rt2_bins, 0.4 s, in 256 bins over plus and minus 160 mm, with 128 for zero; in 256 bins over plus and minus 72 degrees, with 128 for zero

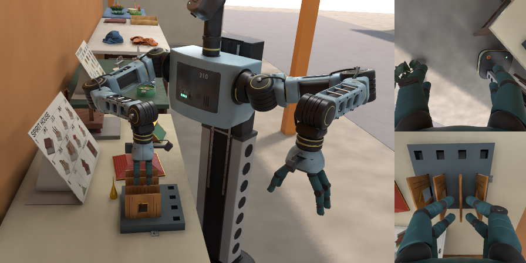R 389 29 881, 0 -1 -100, 64 77 -1, 20, tips 19 -18 131, 19 18 131, -19 18 131, -19 -18 131. L 303 506 1006, 0 0 -100, 0 -100 0, 112, tips 19 66 131, 19 -66 131, -19 -66 131, -19 66 131. Base. Camera 1068 800 1500, -71 -58 -40, -65 75 6

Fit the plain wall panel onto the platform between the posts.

0 128 129 114 128 128 128 210 128 128 128 128 128 128 128 128 128 128 128 128 128 128 128 128 128 128 0 128 128 128 128 128 128 128 128 128 128 128 128 128 128 128
